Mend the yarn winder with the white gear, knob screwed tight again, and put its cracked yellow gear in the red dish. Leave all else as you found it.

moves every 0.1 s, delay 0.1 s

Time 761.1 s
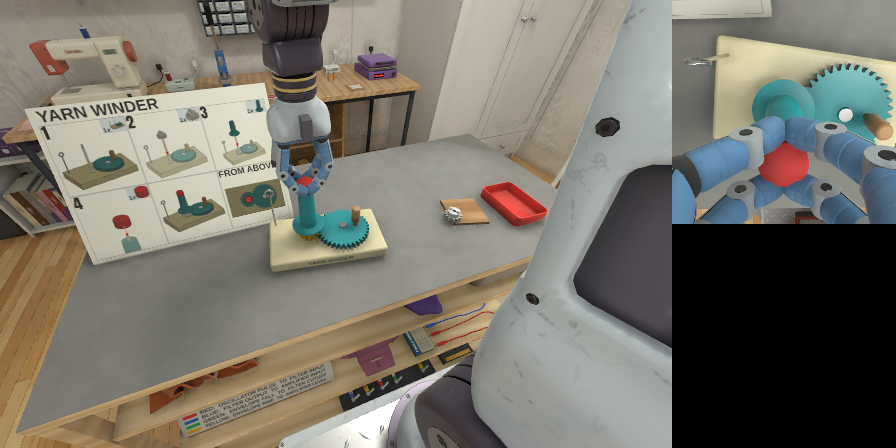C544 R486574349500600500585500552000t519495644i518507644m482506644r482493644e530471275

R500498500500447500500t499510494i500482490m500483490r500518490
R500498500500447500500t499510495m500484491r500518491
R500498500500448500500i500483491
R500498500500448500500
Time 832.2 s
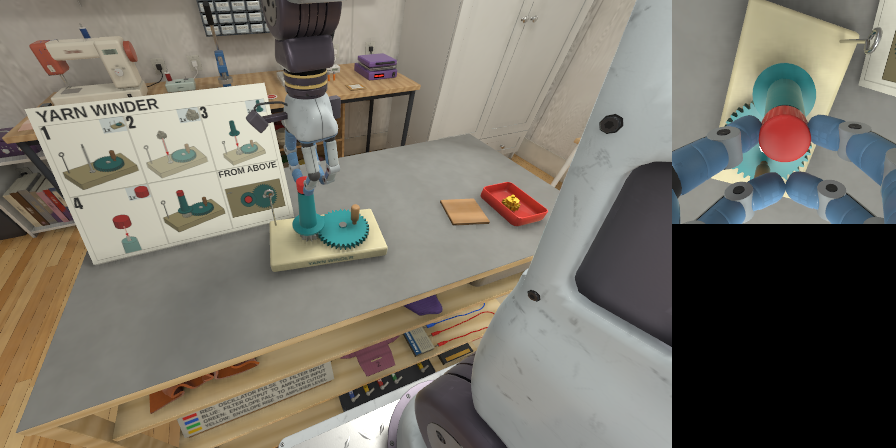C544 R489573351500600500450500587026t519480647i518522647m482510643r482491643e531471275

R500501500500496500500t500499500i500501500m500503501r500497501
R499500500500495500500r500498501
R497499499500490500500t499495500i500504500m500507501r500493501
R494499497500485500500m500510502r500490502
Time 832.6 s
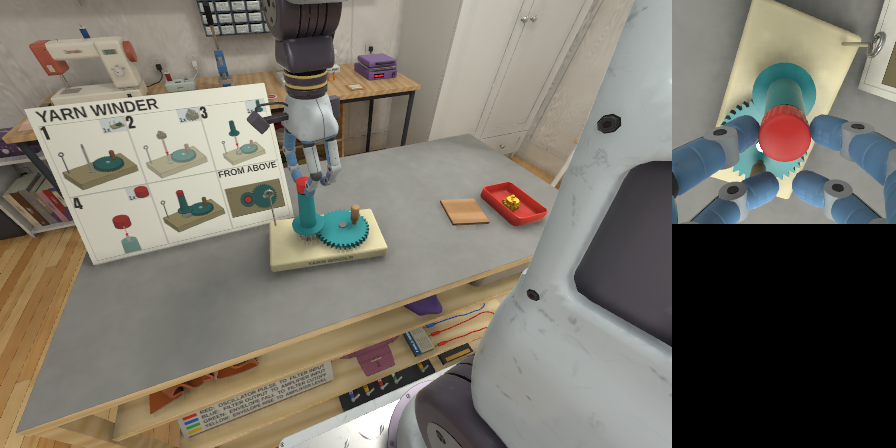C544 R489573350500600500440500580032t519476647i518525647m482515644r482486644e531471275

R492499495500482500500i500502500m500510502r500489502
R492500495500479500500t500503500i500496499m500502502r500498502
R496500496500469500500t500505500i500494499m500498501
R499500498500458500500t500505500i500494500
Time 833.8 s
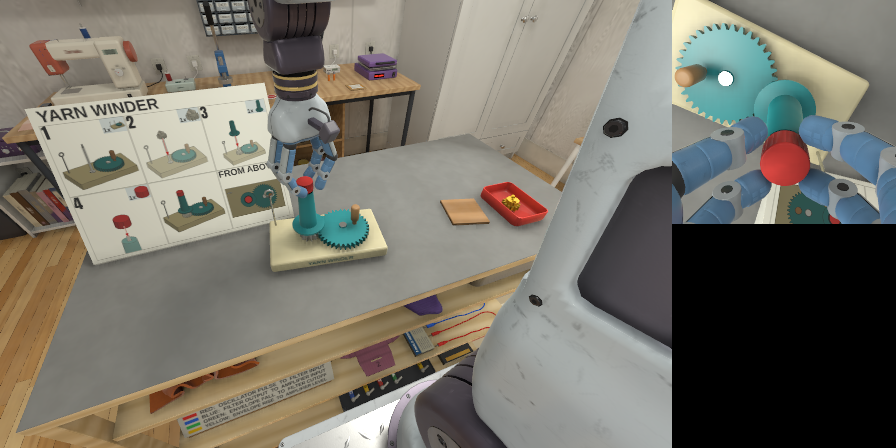C544 R486573349500600500433500426019t519483647i518518646m482518647r482482646e530471274

R500500500500451500500
R500500500500452500500t500502500i500499500m500497499r500501500
R500500500500452499500t500505500i500496500m500494499r500504500
R500500500500454499500
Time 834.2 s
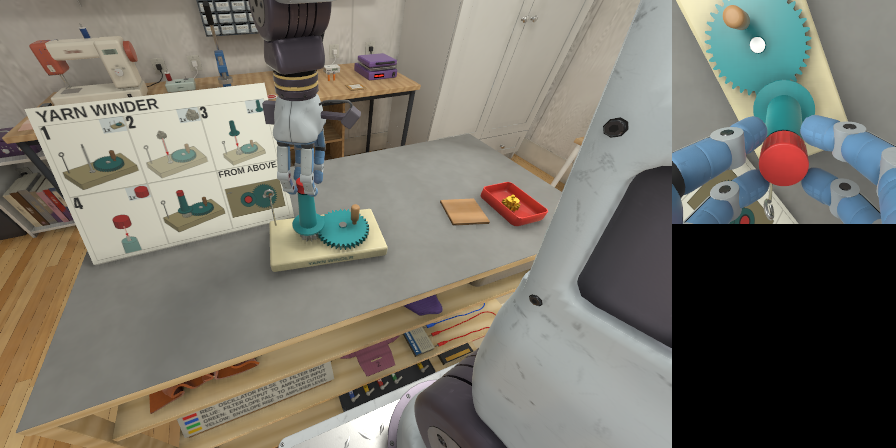C544 R486573349500600500500500400017t519484647i518517646m482517647r482483646e530471274

R500500500500467500500t500505500i500496500m500495500r500504500
R500500500500483500500t500504500i500496500m500496500r500505500
R500500500500493500500i500496500m500496500
R500500500500497500500t500501500i500499500m500499500r500501500
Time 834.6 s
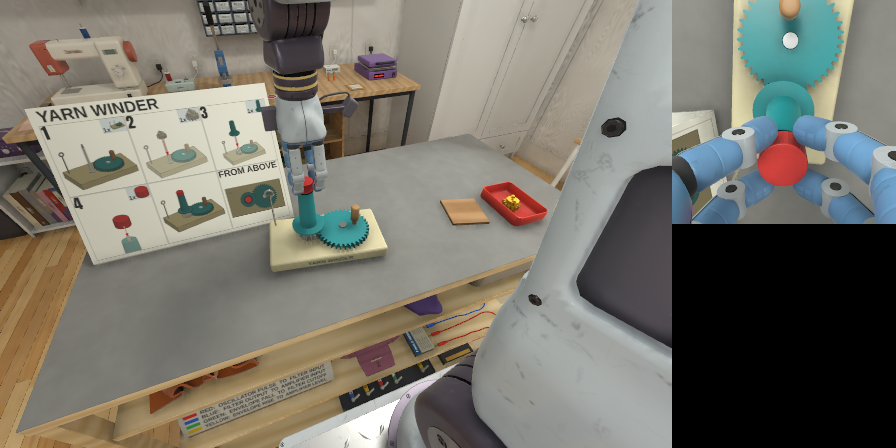C544 R486573349500600500533500405006t519490647i518512646m482512647r482487647e530471274

Rt500504498i500494498m500494497r500507497
Rt500508496i500489495m500488494r500513494
Rt500508496i500489495m500487494r500514494
Rt500508496i500490495m500486494r500516493
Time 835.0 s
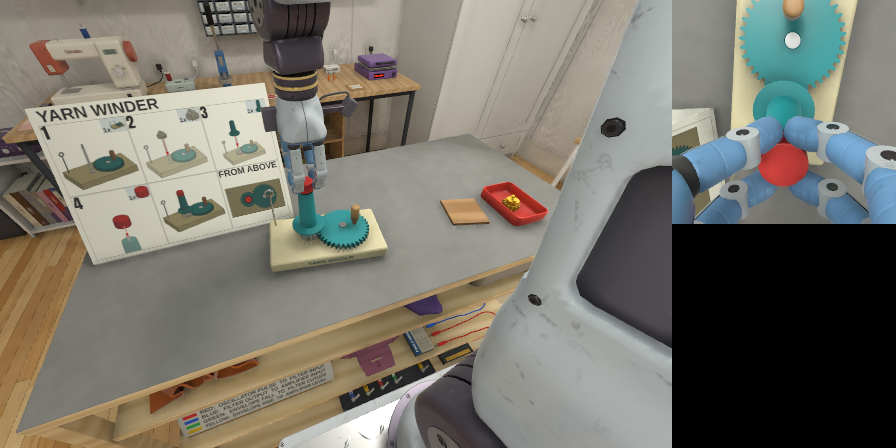C544 R486573349500600500533500406000t519493645i518507644m482509645r482488646e530471274

R500499500500503500500t500511495i500487493m500482491r500520490
R500499500500521500500t500516491i500479488m500474485r500528484
R500499500500542500500t499517490i500476486m500473484r500528484
R501498500500551501500t499517491m500474485
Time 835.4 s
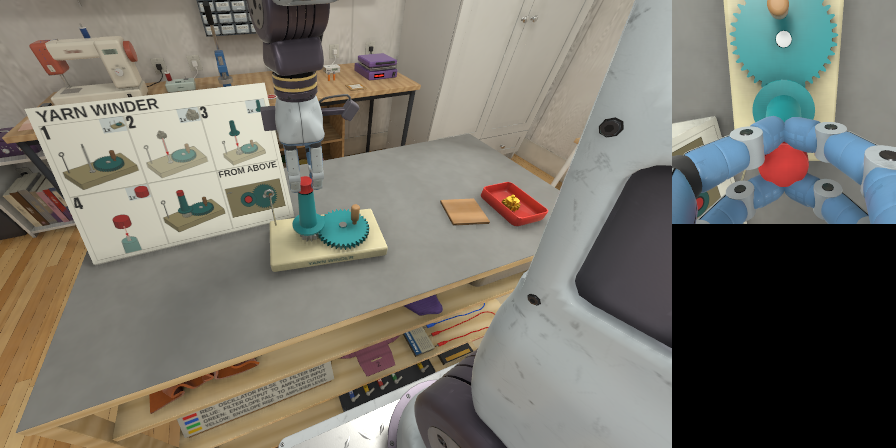C544 R486574349500600500503500400000t519495644i518506644m482505644r482495644e530471275

R501498500500553501500t499515492i500478488m500478488r500521488
R501498500500553500500t499514493i500480489m500480489r500520489
R501498500500553500500t499512494i500481491m500482490r500518491
R501498500500553500500t499510495i500483492m500484492r500515492
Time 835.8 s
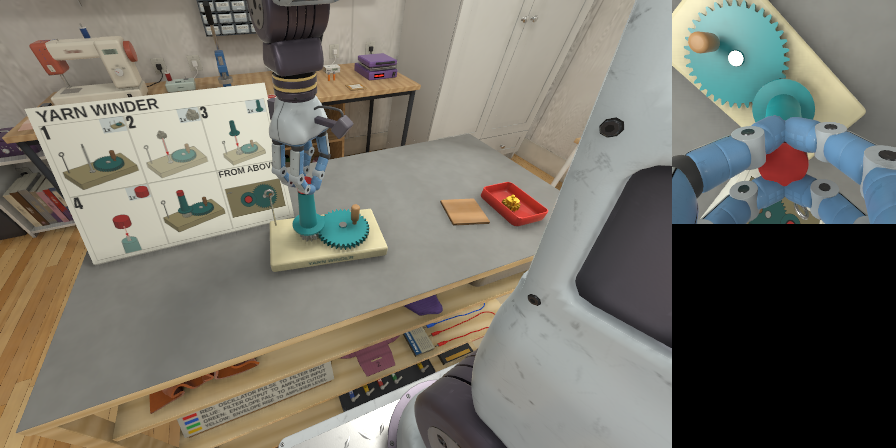C544 R486573349500600500424500434000t520496644i518507644m482505644r482495644e530471274

R502498500500553500500t499509496i500486493m500486493r500513493
R502498500500553501500t499507497i500488495m500489495r500510495
R501499500500553501500t499505498i500491497m500491496r500508497
R501499499500553500500t499503499i500493498m500493497r500505498
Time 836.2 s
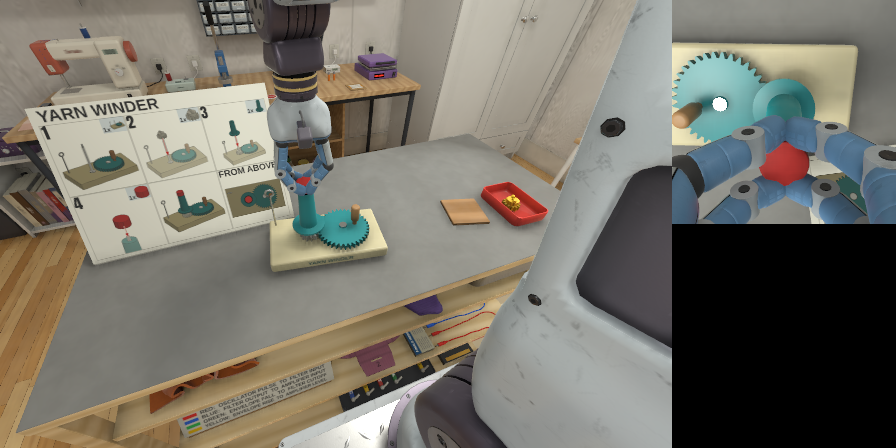C544 R486573349500600500400500497000t520495645i518507645m482506645r482495645e530471274

R501499499500553500500t499501500i500495499m500496499r500503499
R501499500500554501500t499500500i500497499m500497499r500502499
R501499500500550501500t499499500i500498499m500498499r500501500
R501499499500531500500t499499500i500499499m500498499r500501500
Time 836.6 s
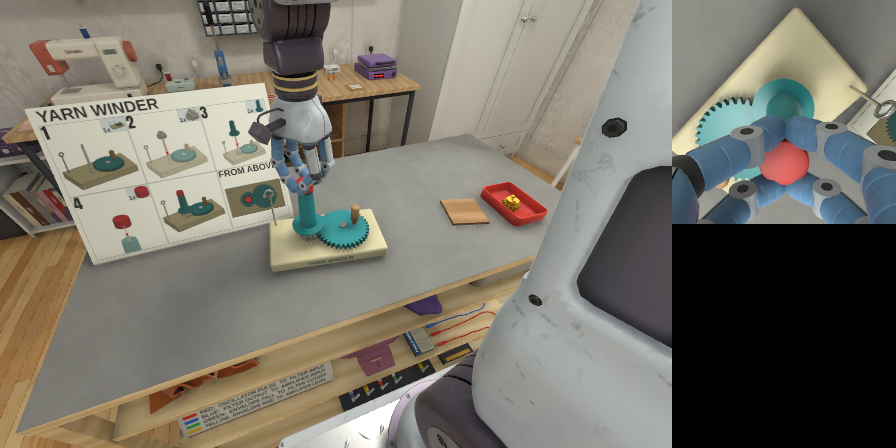C544 R486573349499600501426499568000t520494646i518508646m482507646r482493645e530471274

R501500499500512500500t499499500i500499500m500499500r500499500
Rt499499500i500499500m500499500
Rt499498501m500499500
R501500500500503500500i500500501m500499500r500499500
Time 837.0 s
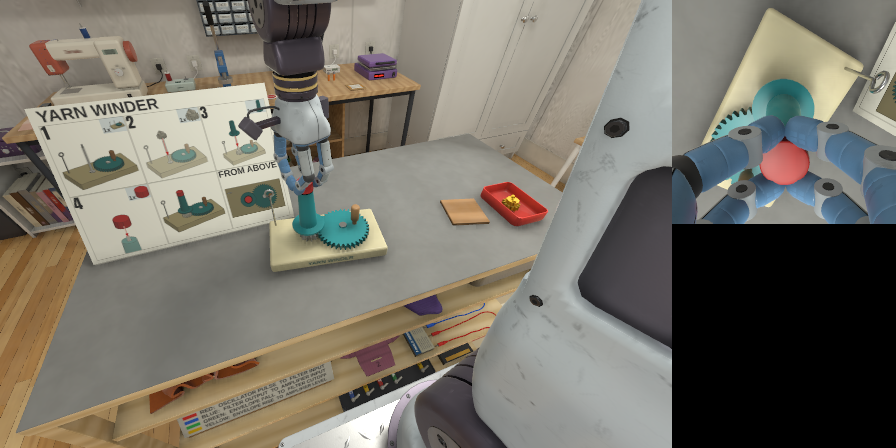C544 R486573349499600501434499575000t519493646i518509646m482508646r482492646e530471274

R501500500500521500500
R501500500499541500500
R501500500499551500500
R501500499500553500500m500500499
